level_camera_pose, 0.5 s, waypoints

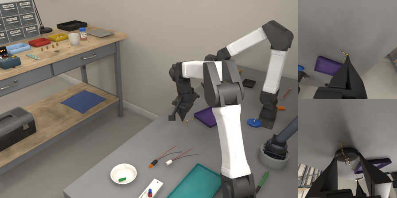R 339 650 1084, -33 87 -36, 74 0 -67, 59. L 152 614 860, 22 94 26, -79 2 61, 0. Camera 663, 0 51 86, 100 -1 0
R585662521467587464574500433059 L538653465522594526421502561000

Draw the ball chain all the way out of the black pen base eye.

R585662521467587464574500433056
